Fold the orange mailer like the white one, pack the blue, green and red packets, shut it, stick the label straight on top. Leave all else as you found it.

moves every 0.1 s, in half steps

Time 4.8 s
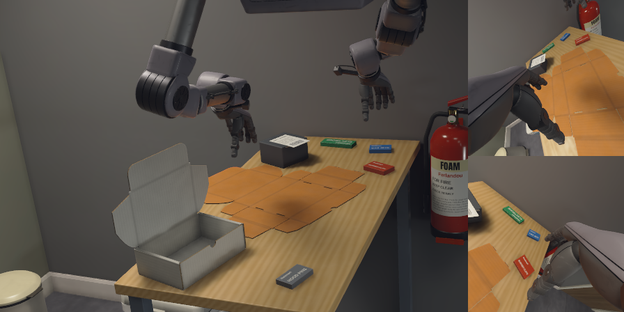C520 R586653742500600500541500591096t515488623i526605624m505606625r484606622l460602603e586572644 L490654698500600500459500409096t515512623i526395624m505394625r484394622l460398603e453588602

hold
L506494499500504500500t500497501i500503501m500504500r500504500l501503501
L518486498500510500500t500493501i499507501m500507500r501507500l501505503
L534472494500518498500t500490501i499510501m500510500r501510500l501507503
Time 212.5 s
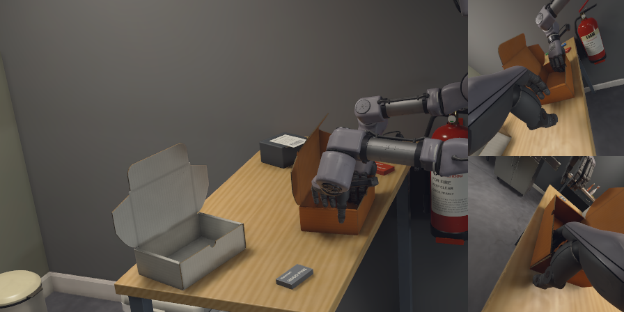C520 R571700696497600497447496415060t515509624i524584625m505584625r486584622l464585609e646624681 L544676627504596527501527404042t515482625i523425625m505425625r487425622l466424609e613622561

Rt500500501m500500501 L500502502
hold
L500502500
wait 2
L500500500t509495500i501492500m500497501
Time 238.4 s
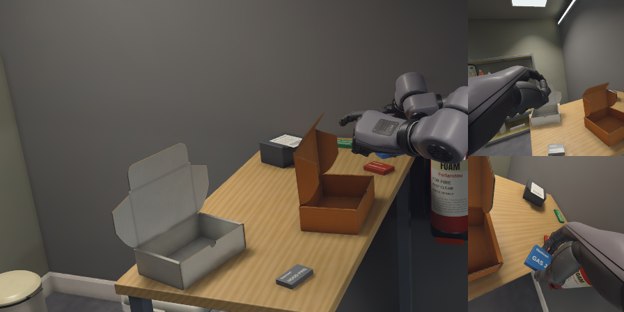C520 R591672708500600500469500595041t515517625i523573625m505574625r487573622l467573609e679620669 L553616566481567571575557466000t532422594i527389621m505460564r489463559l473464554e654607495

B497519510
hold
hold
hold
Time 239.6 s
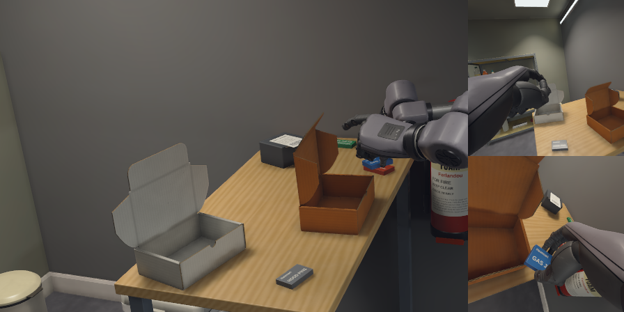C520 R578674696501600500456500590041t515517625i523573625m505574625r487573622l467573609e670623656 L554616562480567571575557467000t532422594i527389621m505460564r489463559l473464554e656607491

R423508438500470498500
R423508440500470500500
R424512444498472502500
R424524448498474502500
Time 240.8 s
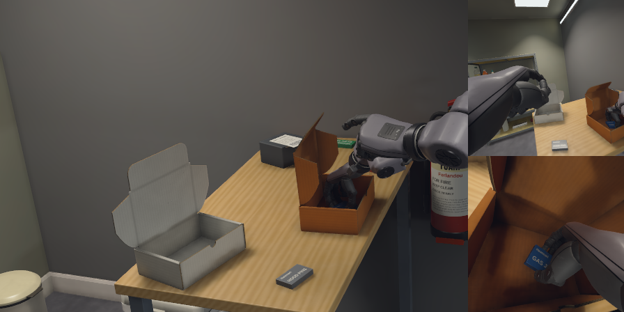C520 R552699679500600500431500572041t515517625i523573625m505574625r487573622l467573609e645624646 L554616562480567571575557467000t532422594i527389621m505460564r489463559l473464554e656607491

R500502502
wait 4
R500500502
hold
hold
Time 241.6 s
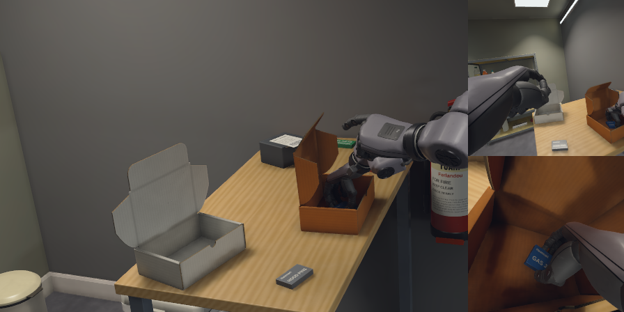C520 R552699680500600500431500572041t515517625i523573625m505574625r487573622l467573609e645624646 L554616562480567571575557467000t532422594i527389621m505460564r489463559l473464554e656607491

hold
Rt501506499i500497500m500499500r500499500
Rt500501500i500499500m500499500r500499500
Rt500499500i500501500m500501500r500501500l500501500
hold
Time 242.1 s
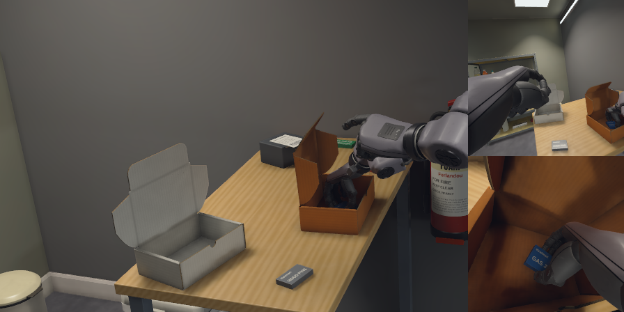C520 R552699680500600500431500572044t515515625i523575626m505574625r487574622l466573609e645624646 L554616562480567571575557467000t532422594i527389621m505460564r489463559l473464554e656607491

Rt500499500i500501500m500502500r500502500l500502500
Ri500501500r500502500l500502500
Rt500495500i500505500m500505500r500505500l499505500
Rt500494500i501507500m500507500r499508500l499506500
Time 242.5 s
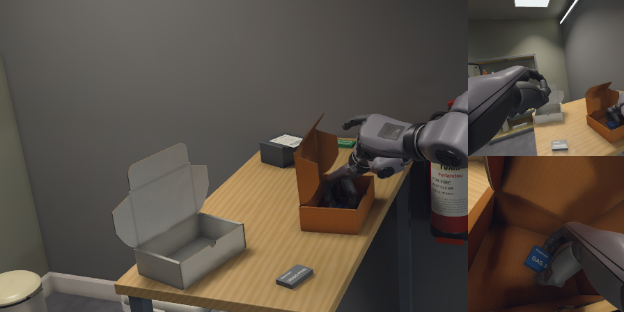C520 R552699680500600500431500572051t515513625i523578626m505578626r486578622l466577609e645624646 L554616562480567571575557467000t532422594i527389621m505460564r489463559l473464554e656607491

Rt500496500l499505500
Rl499504500
Rl499503500
Ri500501500
Rt500501500
Rl500501500
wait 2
R502482500t500496500i500504500m500504500r500504500l499504500
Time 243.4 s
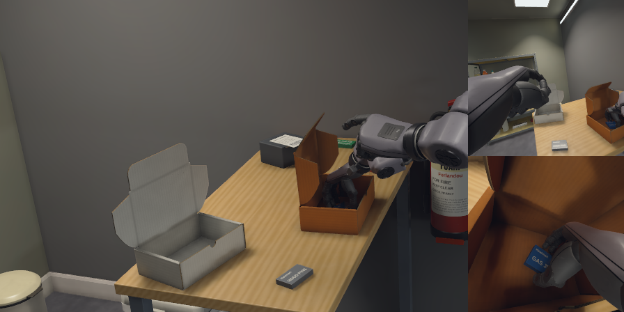C520 R552699680500600500431500572057t515510625i524583626m505583625r486583622l464584609e645624646 L554616562480567571575557467000t532422594i527389621m505460564r489463559l473464554e656607491

R504458500t500495500i501505500m500506500r499506500l499505500
R506430497
R512412497i500502500
R536420502500508500500
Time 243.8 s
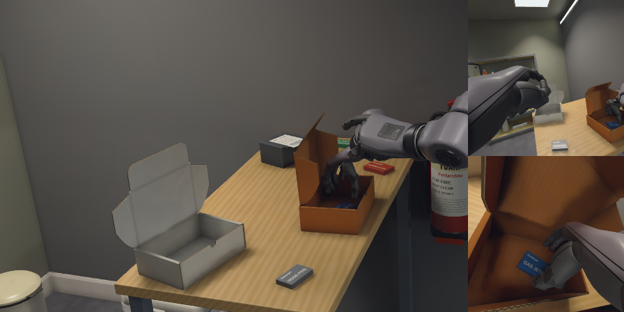C520 R554685679500600500431500572067t515506625i524588626m505588625r485589622l463589609e650624644 L554616562480567571575557467000t532422594i527389621m505460564r489463559l473464554e656607491

R564444511500518500500
R583468528500526500500
R591486543500530500500
R587500561500530498500
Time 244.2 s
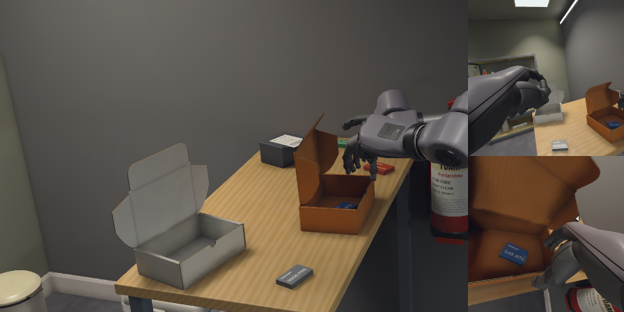C520 R570676685499600500445500583068t515506625i524588626m505588625r485589622l463589609e664624644 L554616562480567571575557467000t532422594i527389621m505460564r489463559l473464554e656607491

R572508575500528498500
R559512584500528498500
R549516585502526498500
R537514568502520500500
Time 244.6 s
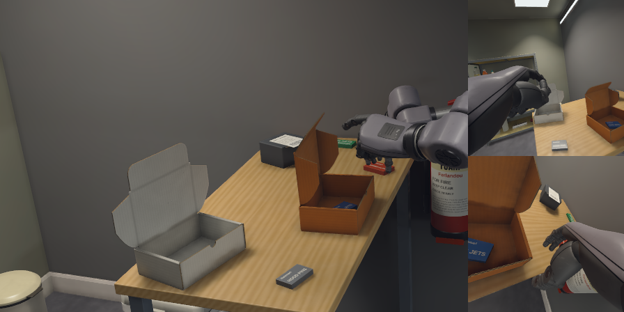C520 R584679702500600500463500593068t515506625i524588626m505588625r485589622l463589609e673622660 L554616562480567571575557467000t532422594i527389621m505460564r489463559l473464554e656607491

R527510543502512500500
R514506519500506500500
hold
hold
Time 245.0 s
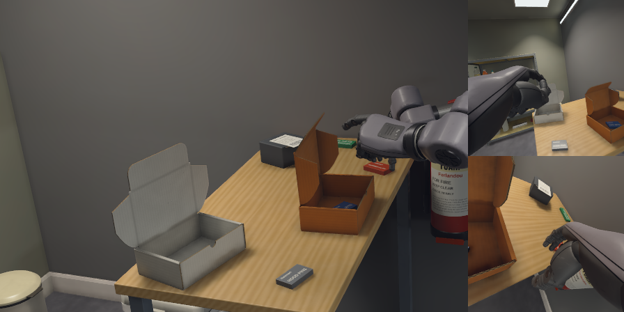C520 R588680708499600500469500595068t515506625i524588626m505588625r485589622l463589609e675621666 L554616562480567571575557467000t532422594i527389621m505460564r489463559l473464554e656607491

hold
hold
B501499499
B505497496
B514494489
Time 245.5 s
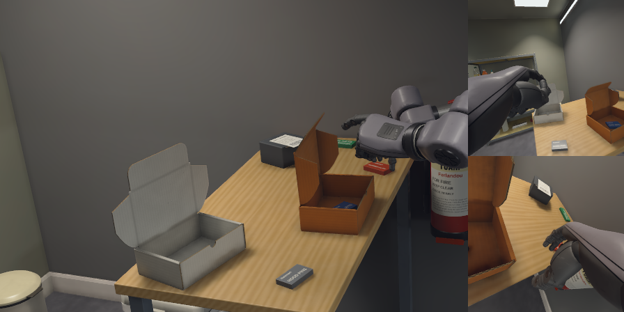C520 R588680708500600500469500595068t515506625i524588626m505588625r485589622l463589609e675621666 L553616563481567571575557467000t532422594i527389621m505460564r489463559l473464554e655607491

R496498502 B525490481
B535485473
B543481466
B549479461
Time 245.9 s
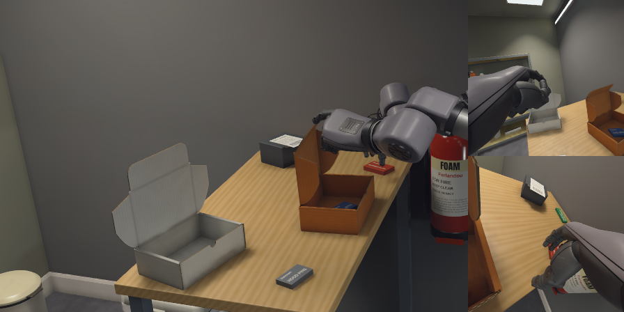C520 R583680721499600500476500597068t515506625i524588626m505588625r485589622l463589609e667621672 L537616579486567573572557461000t532422594i527389621m505460564r489463559l473464554e634607499

B555476457
B558474455
B560473453
B560473452
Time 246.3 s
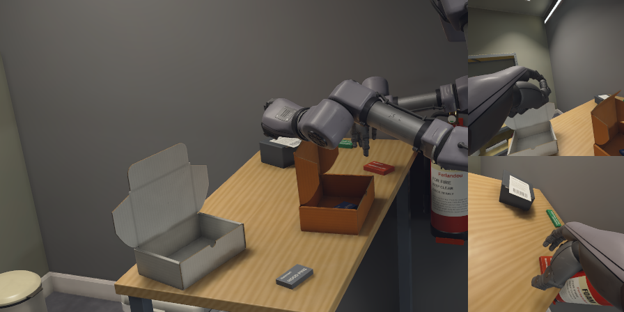C520 R577680744499600500490500599068t515506625i524588626m505588625r485589622l463589609e654621684 L513616609496567574566557451000t532422594i527389621m505460564r489463559l473464554e598607517

B559473453
B556475456
B550477460
B542481466
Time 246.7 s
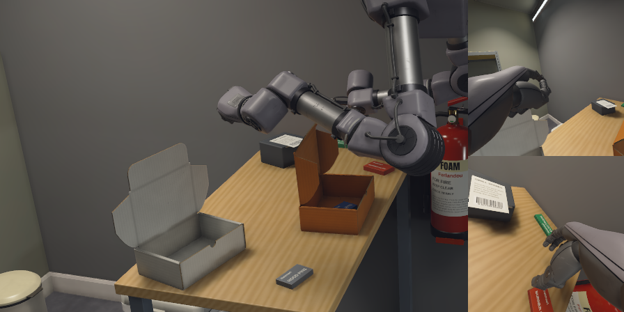C520 R574680768499600500503500600068t515506625i524588626m505588625r485589622l463589609e643621698 L493616643506567574559557443000t532422594i527389621m505460564r489463559l473464554e565607540

B536484471
B526489480
B516493488
B507497495
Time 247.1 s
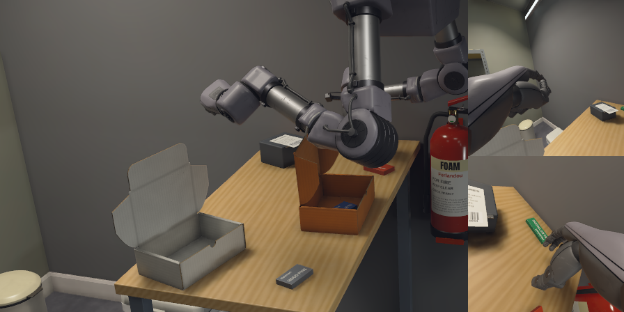C520 R575680779499600500510500600068t515506625i524588626m505588625r485589622l463589609e638621705 L485616660511567573555557439000t532422594i527389621m505460564r489463559l473464554e550607553

hold
hold
hold
hold
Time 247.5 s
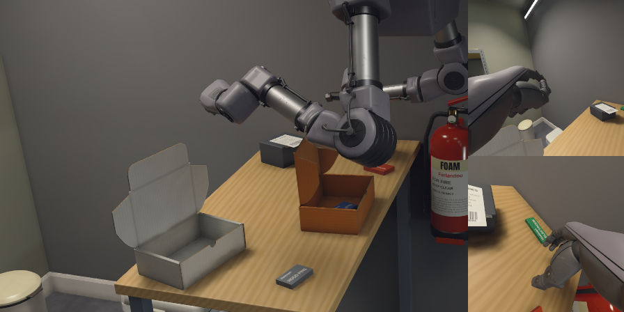C520 R575680779500600500510500600068t515506625i524588626m505588625r485589622l463589609e638621705 L485616660511567573555557439000t532422594i527389621m505460564r489463559l473464554e550607553

R497500512500506500500
R495502527500512500500
R491502549500518500500
R489504566500526500500
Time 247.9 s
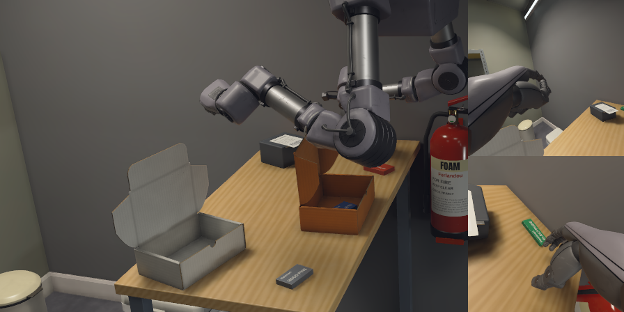C520 R574681785500600500518500598068t515506625i524588626m505588625r485589622l463589609e634622710 L485616660511567573555557439000t532422594i527389621m505460564r489463559l473464554e550607553

R486504576500530500500
R484504576500532498500
R486504574502532498500
R487504572502530500500
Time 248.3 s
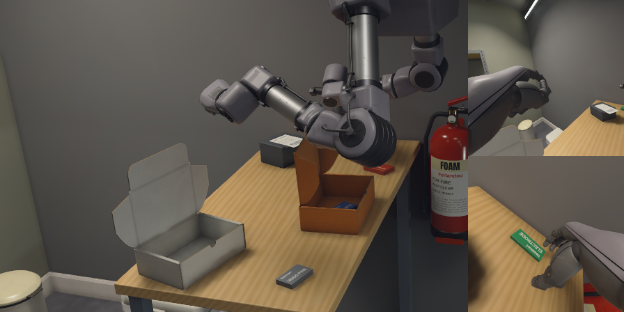C520 R571682802500600500541500591068t515506625i524588626m505588625r485589622l463589609e621621724 L485616660511567573555557439000t532422594i527389621m505460564r489463559l473464554e550607553

R491504553500522500500
R494502537500514500500
R496502517
hold
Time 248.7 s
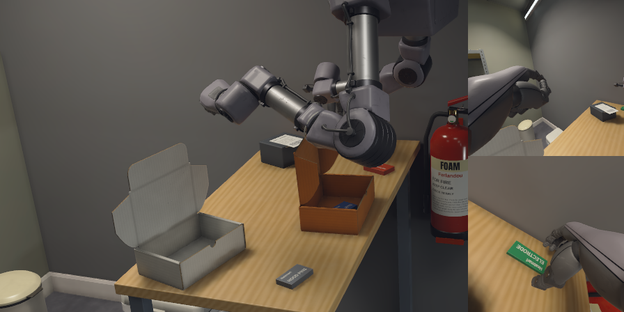C520 R570682810500600500551500586068t515506625i524588626m505588625r485589622l463589609e614620731 L485616660511567573555557439000t532422594i527389621m505460564r489463559l473464554e550607553

R500500498
hold
R500500500500502500500
hold
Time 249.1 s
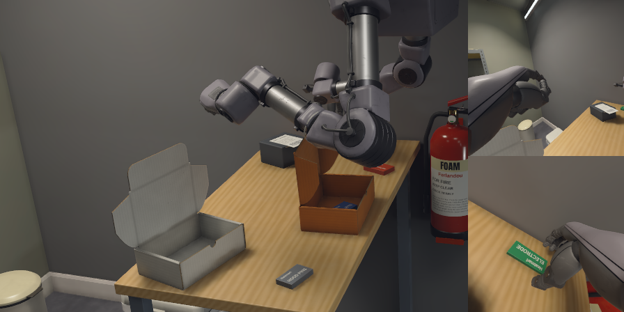C520 R570682810500600500552500586068t515506625i524588626m505588625r485589622l463589609e614620731 L485616660511567573555557439000t532422594i527389621m505460564r489463559l473464554e550607553

R498506504t500502500i500497500m500497500r500497500l501497500
R499516512i500499500m500499500r500496500
R496530523t500513500i500494500m500496500
R494546535500498500500t500501500i500498500m500498500
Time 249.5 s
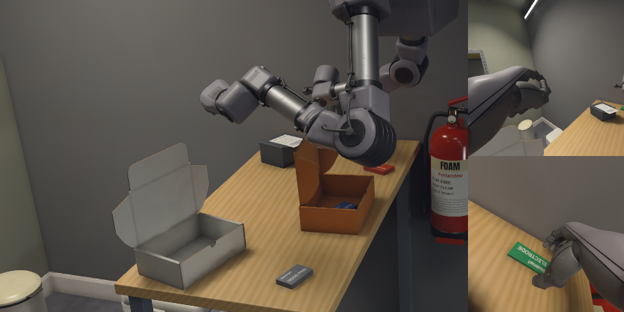C520 R569686813500600500552500586061t515510625i524585626m505586625r486585622l464585609e611619732 L485616660511567573555557439000t532422594i527389621m505460564r489463559l473464554e550607553

R494552535t500503500i500498500m500498500
R496550523t500496500i500501500
R497542510
R500536502
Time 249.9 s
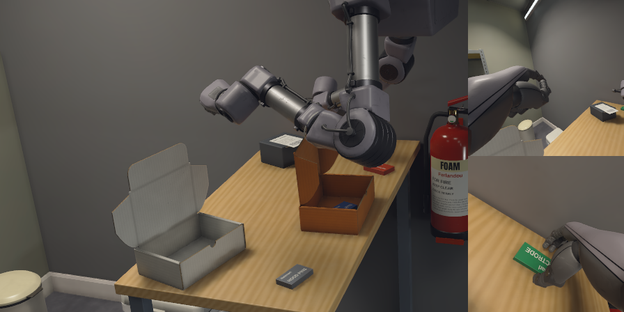C520 R568697818500600499551501586059t515510625i524584626m505585626r486585622l464585609e602617736 L485616660511567573555557439000t532422594i527389621m505460564r489463559l473464554e550607553

R500524502502500500500
R500510500
hold
hold
hold
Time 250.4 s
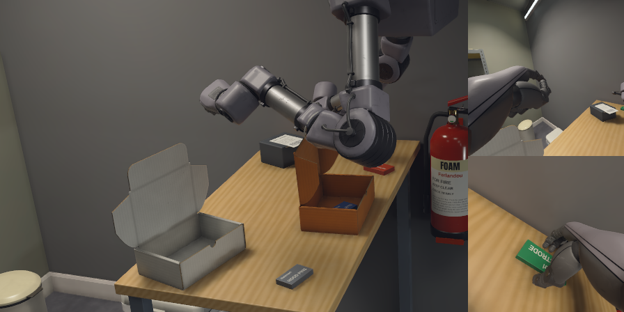C520 R568700818500600500551500586060t515509625i524584626m505585626r486585622l464585609e600617737 L485616660511567573555557439000t532422594i527389621m505460564r489463559l473464554e550607553

hold
hold
R500500498
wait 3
Rt500501500i500497500m500496500r500497500l501496500
Rt500502500i500496500m500495500r500495500l501494500
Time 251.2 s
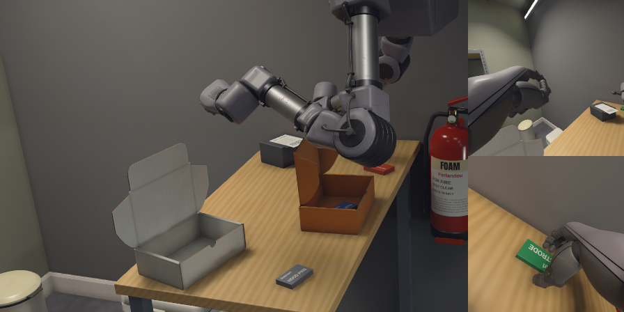C520 R568700818500600500551500586059t515509625i524584626m505584626r486584622l464584609e600617736 L485616660511567573555557439000t532422594i527389621m505460564r489463559l473464554e550607553

Ri500496500m500495500r500495500l501494500
Rt500503500i500495500m500495500r500495500l501494500
Ri500495500m500495500r500495500l501494500
Rt500503500i500495500m500495500r500495500l501494500
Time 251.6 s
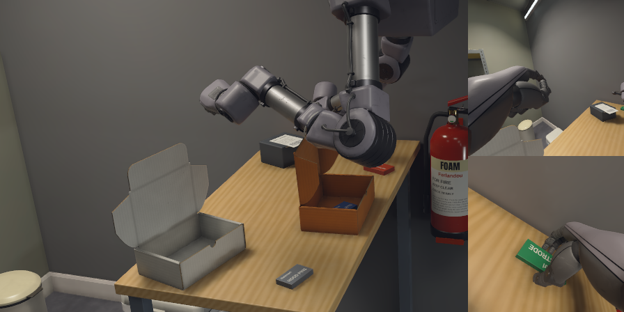C520 R568700818500600500551500586050t515512625i523578626m505577626r486578622l466576609e600617736 L485616660511567573555557439000t532422594i527389621m505460564r489463559l473464554e550607553

Rt500503500i499495500m500495500r500495500l501495500
Rt500504500i499494500m500494500r500495500l501495500
Rt500505500i499494500m500494500r500494500l501495500
Rt500506500i499494500m500494500r501494500l501495500
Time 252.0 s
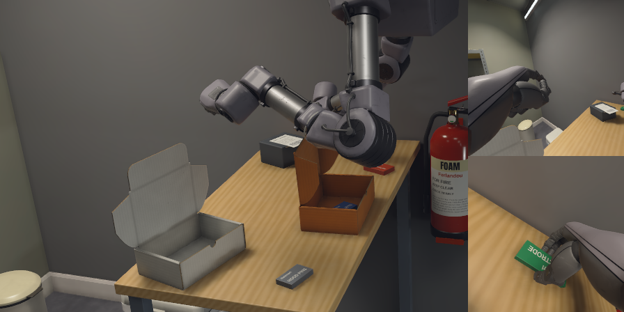C520 R568700818500600500551500586040t515515625i523571626m505571626r487571622l467569609e600617736 L485616660511567573555557439000t532422594i527389621m505460564r489463559l473464554e550607553

Rt500503499i500498499m500499499r501494500l501496500
Rt500508499i500497499m500499499r500497499
Rt501513498i500496499m500498499
Rt501515498i500495499
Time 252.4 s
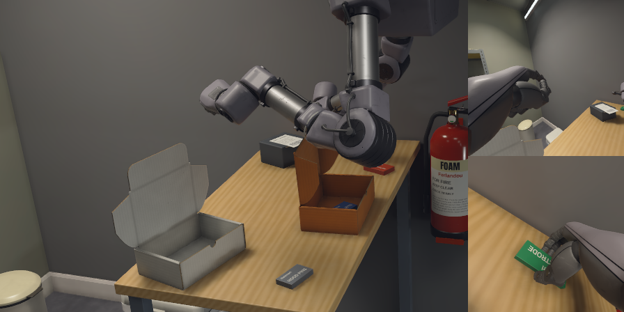C520 R568700818500600500551500586039t515516625i523570625m505570625r487568622l468565609e600617736 L485616660511567573555557439000t532422594i527389621m505460564r489463559l473464554e550607553

Rt500515498i499493499m500496499r500499500
Rt500514498l500499500
Rt500513498
Rr500497499
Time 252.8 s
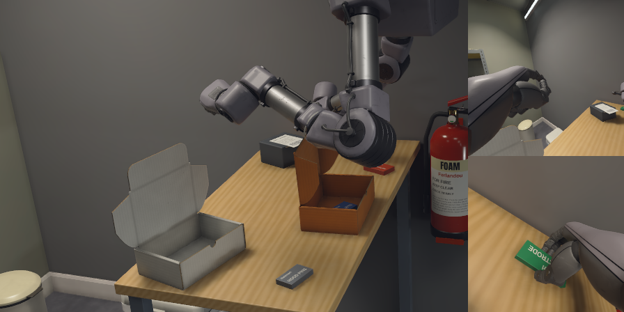C520 R568700818500600500551500586038t515517625i522570626m505570626r487569622l468564609e600617736 L485616660511567573555557439000t532422594i527389621m505460564r489463559l473464554e550607553

hold
hold
R500482500
R503462494
R517448470500494500500
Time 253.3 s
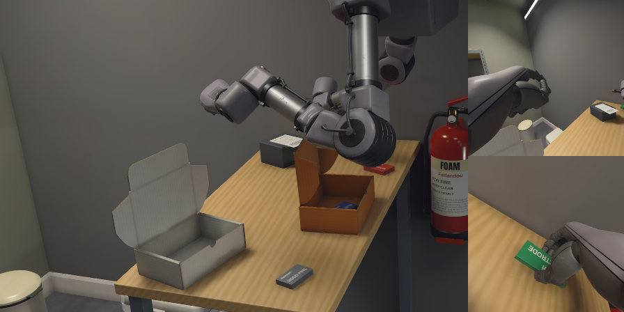C520 R569694817500600500551500586038t515517625i522570626m505570625r487569622l468564609e603618735 L485616661511567573555557439000t532422594i527389621m505460564r489463559l473464554e550607553

R532448440500488500500
R544458417500484500500
R547466409498482500500
R549472406498480500500
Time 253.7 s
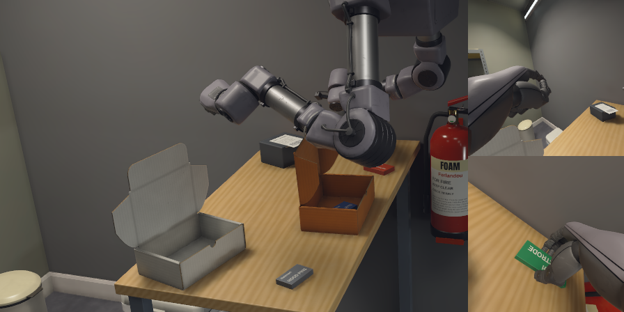C520 R578685799500600500540500592038t515517625i522570626m505570625r487569622l468564609e626621723 L485616660511567573555557439000t532422594i527389621m505460564r489463559l473464554e549607553

R551474406500480500500
R550474404500482500500
R548474404498482500500
R548474404498480498500
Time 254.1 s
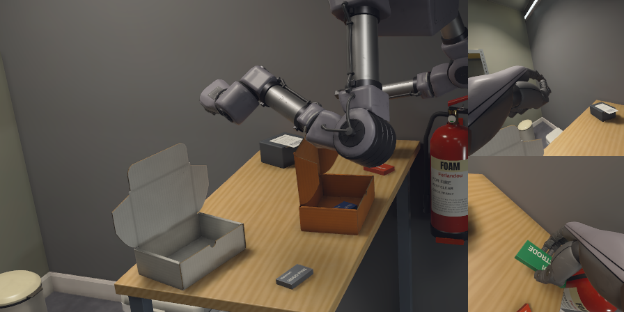C520 R588679778500600500526500597038t515517625i522570626m505570625r487569622l468564609e645618708 L485616660511567573555557439000t532422594i527389621m505460564r489463559l473464554e549607553

R549474406500480500500
R549474406500482500500
R549474408498482500500
R535480432498486500500
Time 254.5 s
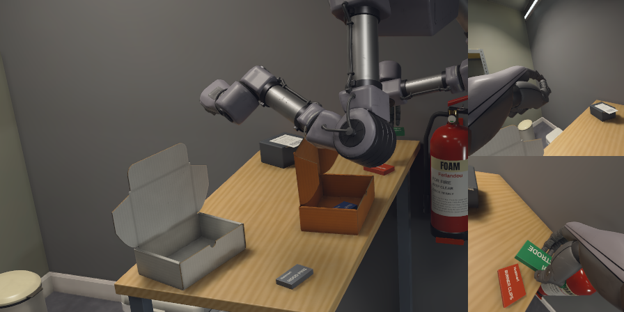C520 R599673758500600500513500599038t515517625i522570626m505570625r487569622l468564609e660609689 L485616660511567573555557439000t532422594i527389621m505460564r489463559l473464554e549607553

R523486455500492500500
R510494479500496500500
hold
hold
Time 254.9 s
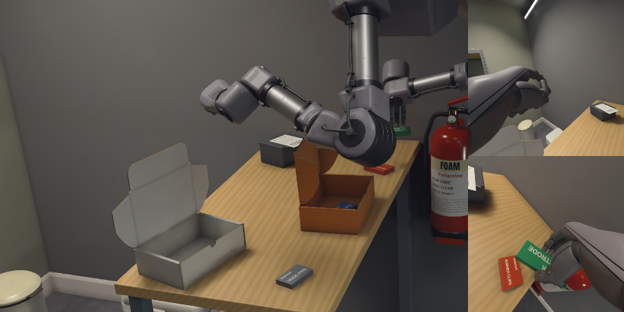C520 R601672754500600500510500600038t515517625i522570626m505570625r487569622l468564609e663605682 L485616660511567573555557439000t532422594i527389621m505460564r489463559l473464554e550607553

hold
B499501501
R500500500 B495506507
B488514519
B479524532
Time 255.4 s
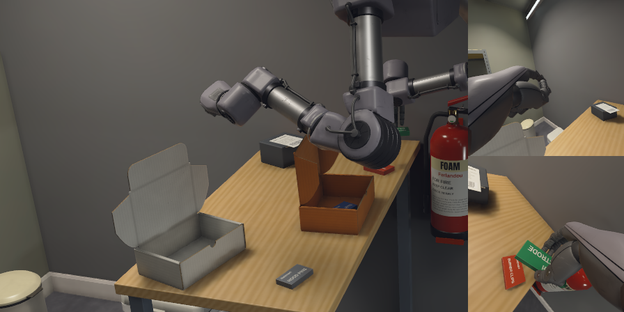C520 R599672752500600500507500600038t515517625i522570626m505570625r487569622l468564609e663605681 L485616655509567573557557441000t532422594i527389621m505460564r489463559l473464554e553607549

B471534544
B466540552
B461545559
B459547562
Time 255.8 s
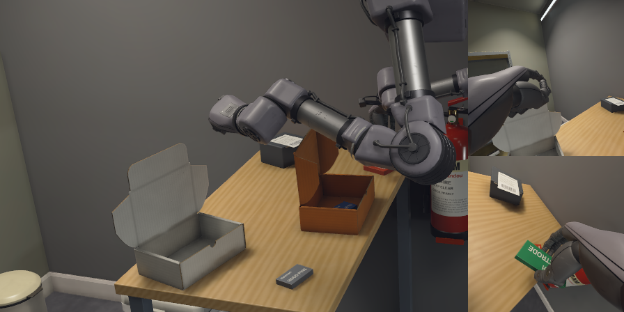C520 R588672729500600500492500600038t515517625i522570626m505570625r487569622l468564609e662605669 L490616616498567574565557450000t532422594i527389621m505460564r489463559l473464554e573607522

B459546562
B461543559
B466539552
B472533544
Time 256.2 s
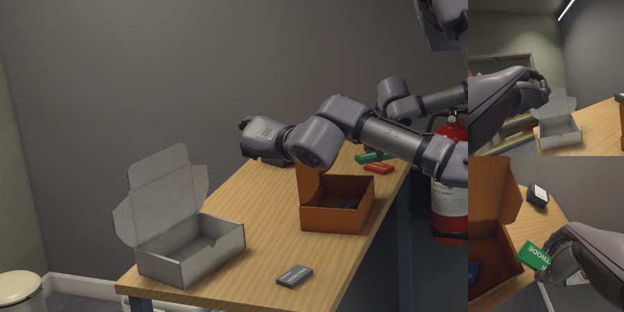C520 R580672702501600500475500597038t515517625i522570626m505570625r487569622l468564609e663606656 L504616574485567572573557462000t532422594i527389621m505460564r489463559l473464554e602607496

B479525532
B487515520
hold
hold
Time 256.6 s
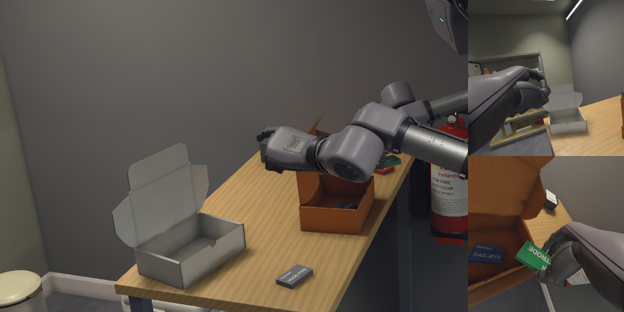C520 R579672691500600500468500595038t515517625i522570626m505570625r487569622l468564609e664605652 L511616558480567571575557467000t532422594i527389621m505460564r489463559l473464554e614607487

R486500497500494500500 B500500500
R476506484500486500500
R459512472500478500500
R445514470500470500500
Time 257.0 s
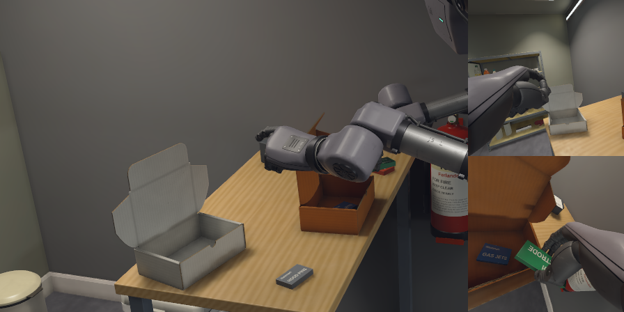C520 R573673689500600500459500591038t515517625i522570626m505570625r487569622l468564609e661608648 L511616558480567571575557467000t532422594i527389621m505460564r489463559l473464554e614607487

R436514464500466500500
R438514462500466500500
R438516462498468502500
R440524468498470502500
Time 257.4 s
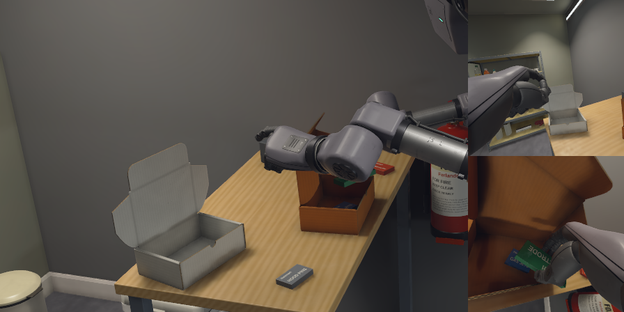C520 R559677681500600500438500578038t515517625i522570626m505570625r487569622l468564609e652613641 L511616558480567571575557467000t532422594i527389621m505460564r489463559l473464554e614607487

R456548480500478500500t502513498r500498500
R473572493500490500500
R488570501
R494552503
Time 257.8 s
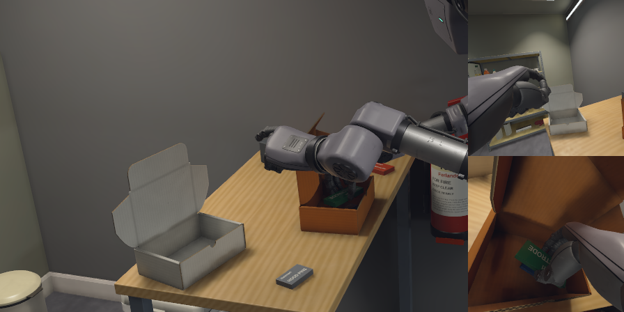C520 R552690678500600500430500572038t516517625i523570626m505570625r487569622l468564609e645617642 L511616558480567571575557467000t532422594i527389621m505460564r489463559l473464554e614607487

R498536502
R500524500
hold
hold
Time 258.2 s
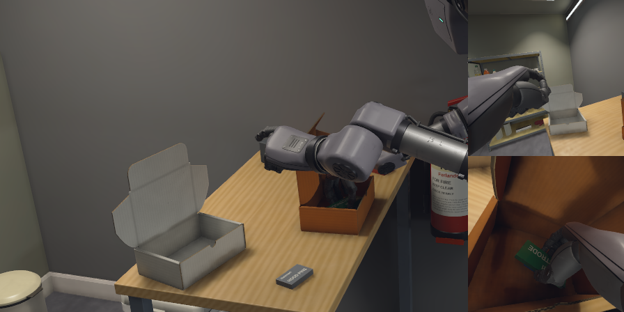C520 R552695678500600500430500572038t516517625i523570626m505570625r487569622l468564609e643618643 L511616558480567571575557467000t532422594i527389621m505460564r489463559l473464554e614607487

Rt500513498i500492498
R500500500
Rt500510498i500494498m500497499
Rt500503500i500498500m500499500r500499500
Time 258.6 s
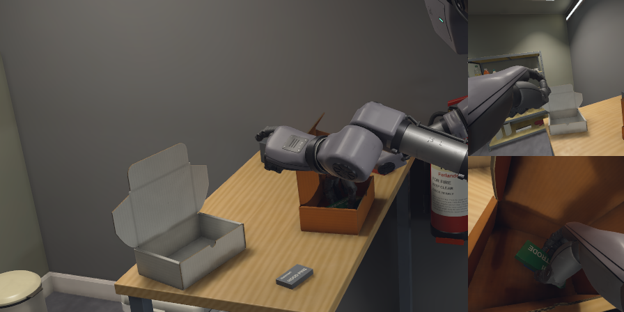C520 R552695678500600500430500572038t516517625i522569625m505569625r487569622l468564609e643618643 L511616558480567571575557467000t532422594i527389621m505460564r489463559l473464554e614607487

Rt501500500i500501500m500501500r500501500
Rt501500500l500501500
Rt501500500i500501500m500501500r500501500l500502500
Ri500501500m500501500r500502500
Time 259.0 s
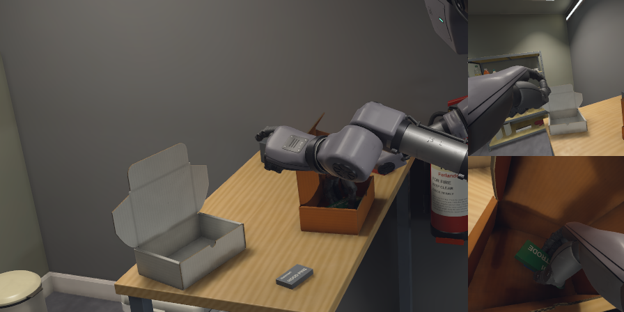C520 R552695678500600500430500572041t516515625i523571626m505571626r487570622l468565609e643618643 L511616558480567571575557467000t532422594i527389621m505460564r489463559l473464554e614607487

Rt500497500i500503500m500503500r500503500l499503500
Rt499494500i501508500m500508500r499508500l498508500
Ri501510500m500510500r499511500l497512500
Rt499498500i501507500r499508499l498510500
